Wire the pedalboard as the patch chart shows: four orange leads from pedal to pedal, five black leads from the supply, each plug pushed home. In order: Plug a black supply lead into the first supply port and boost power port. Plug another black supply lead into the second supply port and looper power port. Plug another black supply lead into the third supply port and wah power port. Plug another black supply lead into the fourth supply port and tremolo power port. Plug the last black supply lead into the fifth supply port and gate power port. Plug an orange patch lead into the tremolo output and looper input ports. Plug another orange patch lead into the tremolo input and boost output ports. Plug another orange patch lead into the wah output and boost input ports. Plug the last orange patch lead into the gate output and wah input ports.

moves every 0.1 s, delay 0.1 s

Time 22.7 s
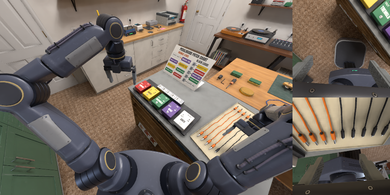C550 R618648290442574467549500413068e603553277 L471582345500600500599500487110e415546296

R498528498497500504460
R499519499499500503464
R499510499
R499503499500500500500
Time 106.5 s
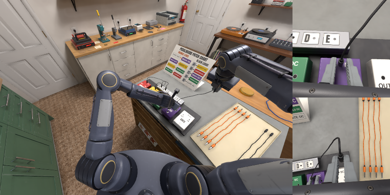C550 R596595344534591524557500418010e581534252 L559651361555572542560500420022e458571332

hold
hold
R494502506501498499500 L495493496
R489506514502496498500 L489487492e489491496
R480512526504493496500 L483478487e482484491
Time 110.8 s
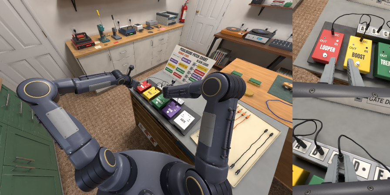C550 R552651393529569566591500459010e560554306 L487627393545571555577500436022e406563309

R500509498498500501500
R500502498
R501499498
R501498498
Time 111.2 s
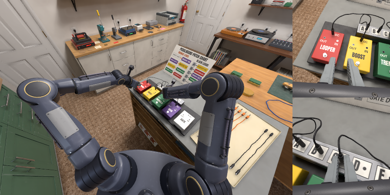C550 R552652392529570565591500459010e561554306 L487628393545571555577500436022e406563309

hold
hold
R500498498500500500512
hold
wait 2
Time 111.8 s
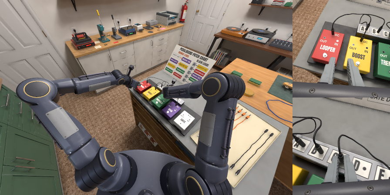C550 R552652392528571565591500460010e561554305 L487627393545571555577500436022e406563308

hold
hold
hold
hold
R499494494
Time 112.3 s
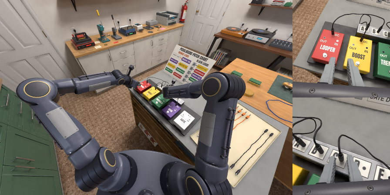C550 R552652392529571565591500459022e561554305 L487627393545571555577500436022e406563309

R496487488
R493477482
R491470478
R491461477
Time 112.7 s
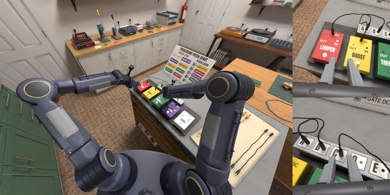C550 R549643386529570565591500460022e562548299 L487627393545571555577500436022e406563309

R492454477
R497454473498501502500
R505461468496502503500
R518477462492504506500
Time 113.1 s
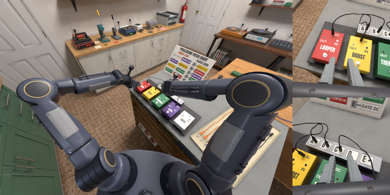C550 R548625375528573563591501458022e567538283 L487627393545571555577500436022e406563309

R529492457489506509500
R536501456488506511500
R537504456488506511495
R537505456488506511500
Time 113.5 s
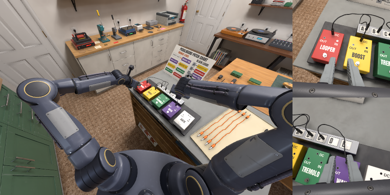C550 R561624357521585548587507451022e578535267 L487627393545571555577500436022e406563309

R536505456487507511500
R537505455487507511500
R536505455487506511500
R537505455487506511500
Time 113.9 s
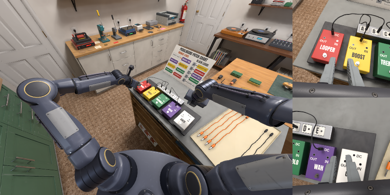C550 R576626339510594531580511442017e582534252 L487627393545571555577500436022e406563309

R536504455487506511500
R535503456488507510500
R534503456488507510500
R535503456487506510500
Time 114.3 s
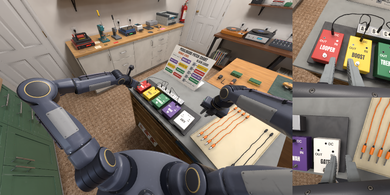C550 R590628320497599514573512432017e582534243 L487627393545571555577500436022e406563309

R535503456487506510500
R535503456488506511500
R534502456488506511500
R535502456487506510500
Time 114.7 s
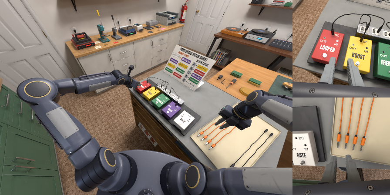C550 R605629302481598498565511425017e582534243 L487627393545571555577500436022e406563309

R535502456487506510500
R534502457488506510500
R534504456487506511500
R533509457487506511500
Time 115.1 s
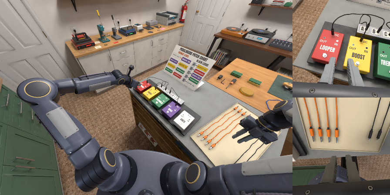C550 R619630284465592483556506418017e587536251 L487627393545571555577500436022e406563309

R531516460487506512500
R524528467487504512500
R518538474488503513500
R509544485491502511500
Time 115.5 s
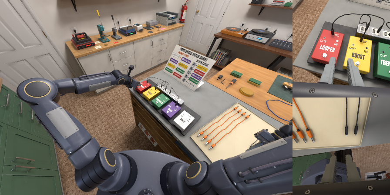C550 R630641270447580470550501413017e602547265 L487627393545571555577500436022e406563309

R503544492493501509500
R499536496496500507500
R499523498498500504500
R499510499499499501500
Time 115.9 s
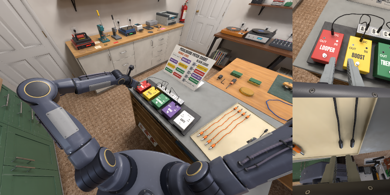C550 R630656268439571466549500413017e612560273 L487627393545571555577500436022e406563309

R499503499
hold
hold
hold
hold
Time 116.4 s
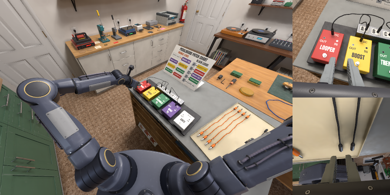C550 R630657268439571465550500413017e612560274 L487627393545571555577500436022e406563309

R498499499
hold
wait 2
R496502497
R491505495
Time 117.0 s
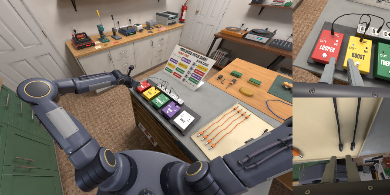C550 R629657268439571465550500413017e612560274 L487627393545571555577500436022e406563309

R486508492
R483510490500501500500
R485513491
R489516493
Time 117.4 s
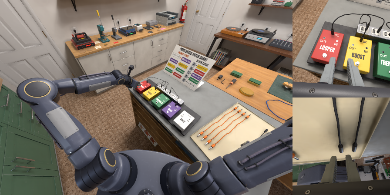C550 R624662265439571465549500413017e612559273 L487627393545571555577500436022e406563309

R494515496
R497512498
R499506499
hold
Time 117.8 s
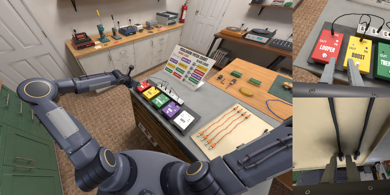C550 R622667264439571465549500413017e613562274 L487627393545571555577500436022e406563309

hold
R499499499500500500483
hold
hold
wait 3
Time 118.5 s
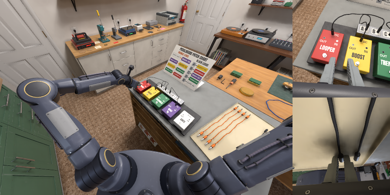C550 R622667264439571465549500413010e613562274 L487627393545571555577500436022e406563309

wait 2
R500490500
R502479501502500498500
R510466505505499493500
R519457509508498488500
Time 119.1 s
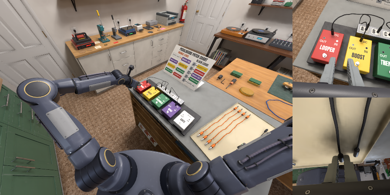C550 R623662264440573466549500413010e609556271 L487627393545571555577500436022e406563309

R526454514511498484500
R529456516513498482500
R531458517513498481500
R532458517514498481500
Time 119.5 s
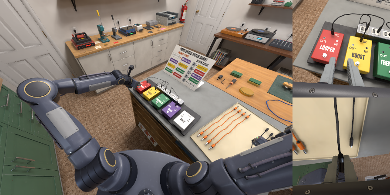C550 R634643270460589478552502415010e597543260 L487627393545571555577500436022e406563309

R533458518514498481500
R534459518514498481500
R536461520514498481500
R537463521513498481500
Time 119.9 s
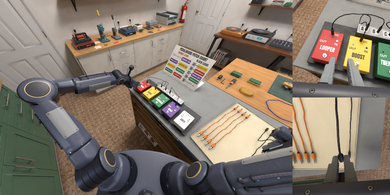C550 R649626278487599496555504417010e589537251 L487627393545571555577500436022e406563309

R540464522513498480500
R541466522514498480500
R542468523514498481500
R544469524514498481500
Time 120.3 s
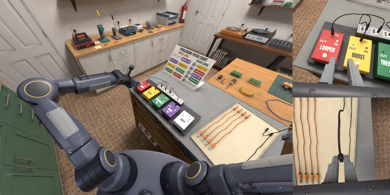C550 R666611288515598515559504419010e587536249 L487627393545571555577500436022e406563309

R545471525514498481500
R546473525514499480500
R546474525513499481500
R545474524513498481500
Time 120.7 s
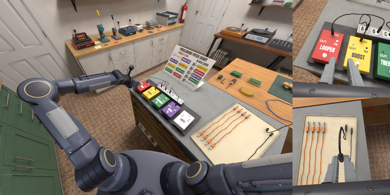C550 R685599299540585534562502421010e590537251 L487627393545571555577500436022e406563309

R541475522512498482500
R537476519511499485500 L500500498500500500540
R530477516508499490500 L505500494500501500540
R524477513505499493500 L513500488500501500540
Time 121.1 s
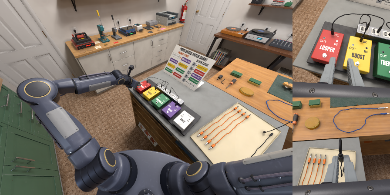C550 R702589308556568547564500423010e596541255 L487628393545571555577500436022e406563309

R519478510 L524500480500502500540
R515480508 L532501474500502500539e517487501
R511485506 L536502470500502500500
R506488504 L538501469500503500500
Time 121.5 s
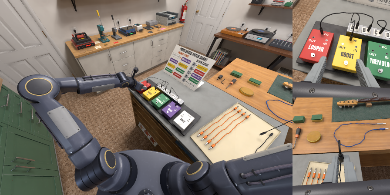C550 R710580312559564549564500424010e601545259 L498628384546571553575500434072e413557309

R499490501500500500500 L538501468500503499500
R491490500499500501500 L539501467500503499500e524490505
R484490500498500502500 L538502468500503500500e524494508
R479489501498500503500 L538502468e524497510
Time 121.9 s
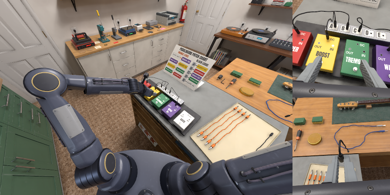C550 R709577313558565548564499423010e600544260 L515629371549571551572500431075e424552311

R473489501497500504500 L539502467500502500500
R468490501496500505500 L540501467500503500500
R463493501495500506500 L538501469500503500500
R458495502495500506500 L538501468500503500500
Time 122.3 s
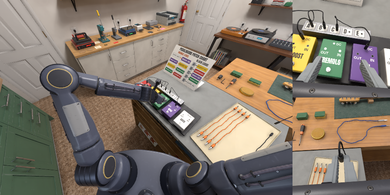C550 R697573314554571545564500423010e593540257 L531630358550571550570501429075e435552315

R453497503494500507500 L538502468500503500500
R448497503493500508500 L538501468500503499500
R442496504492500509500 L538501469500503499500
R437496504492500510500 L538501468e537508509
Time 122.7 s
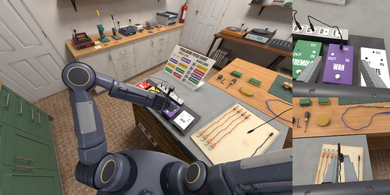C550 R678572316546580538564499423010e584535249 L548631345552571548567500426075e449553319

R436496504492500510500 L538501468500502500500
R435497504492500510500 L539501467500503500500
R435496505492500510500 L539501468500503500500
R434496505491499511500 L539503468500503500500
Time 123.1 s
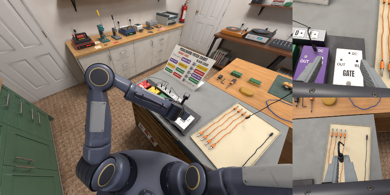C550 R651571318535589529564500423010e581534242 L565632331554571546564500423075e466556320

R439496504492499510500 L539506471500503499500
R443497504493500509500 L540510474
R450498503493500508500 L539516480500502500500
R454499504494500508500 L539522485e542524498
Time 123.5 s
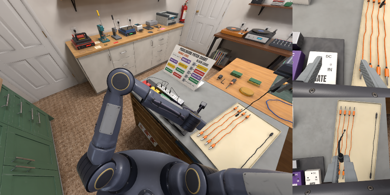C550 R628569320523595519564500423010e581533241 L582635320555571544562500421075e485562318

R460499503495500507500 L535528492
R464499503495500506500 L531530497500501499500
R469499502496499504500 L523526501
R475499501497499503500 L514518502
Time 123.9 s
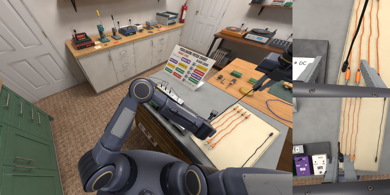C550 R612570322515598511564499423010e581534243 L596647317556571543561500421075e498572317

R481499500498500503500 L505508501
R486499500 L501502500
R492499500
R497499499500500501500
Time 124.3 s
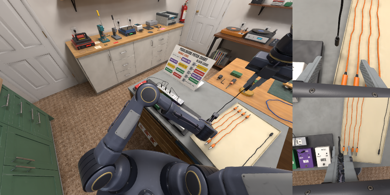C550 R605570323511599509564500423010e581533244 L599651318556571543561500420075e500574317

hold
R499499499500500500500
hold
hold
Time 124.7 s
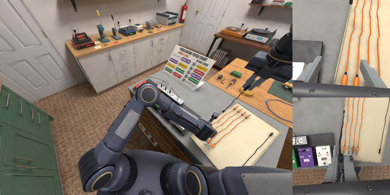C550 R605570323511599509564500423010e581533244 L599651318556571543561500420075e500574317

R498499499 L498499499
R497499499 L497499499
hold
hold
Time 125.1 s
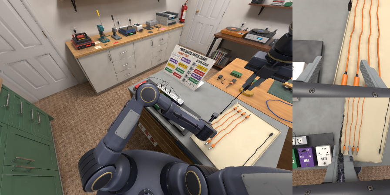C550 R605570323511599509564500423010e581533244 L598651318556571543561500420075e500574317

hold
hold
hold
hold
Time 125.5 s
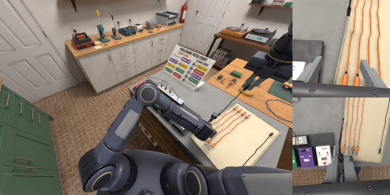C550 R605570323511599509564500423010e581533244 L598651318556571543561500420075e500574317

hold
hold
hold
hold
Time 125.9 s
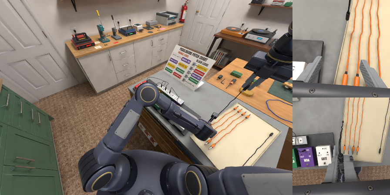C550 R605570323511599509564500423010e581533244 L598651318556571543561500420075e500574317

hold
hold
hold
hold
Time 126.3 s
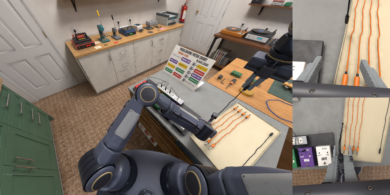C550 R605570323511599509564500423010e581533244 L598651318556571543561500420075e500574317

hold
hold
hold
hold
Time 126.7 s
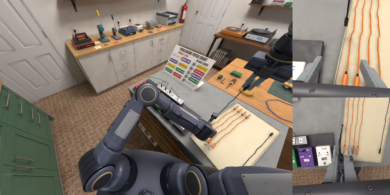C550 R605570323511599509564500423010e581533244 L598651318556571543561500420075e500574317

hold
hold
hold
hold
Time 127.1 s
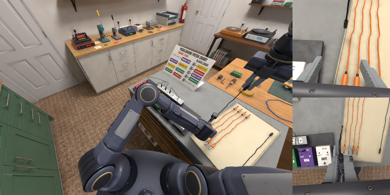C550 R605570323511599509564500423010e581533244 L598651318556571543561500420075e500574317

hold
hold
hold
hold
